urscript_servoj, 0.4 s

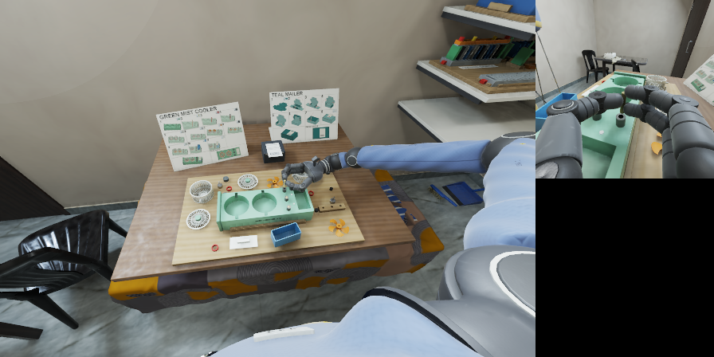R joints 65 65 -99 92 -8 64 138, 672 -277 945, -9 99 -9, 100 9 0, 0, tips 0 -14 159, 15 9 160, -15 9 160. Torso joints 782. Base. Head -18 47. Camera 132 -33 1598, 65 -20 -73, -30 -95 0
servoj([1.1261, 1.1405, -1.7343, 1.6081, -0.1473, 1.1214, 2.4100])
rq_move(255)
set_thumb([0.000, -0.014, 0.159])
set_index([0.015, 0.009, 0.160])
set_middle([-0.015, 0.009, 0.160])
set_torso([0.782])
set_base([0.000, 0.000, 0.0000])
set_head([-0.3073, 0.8151])

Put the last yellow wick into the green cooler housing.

servoj([1.0389, 1.1259, -1.6759, 1.5762, -0.0363, 1.1850, 2.4760])
set_thumb([0.000, -0.012, 0.157])
set_index([0.015, 0.008, 0.159])
set_middle([-0.015, 0.007, 0.159])
set_base([0.000, 0.000, -0.0002])
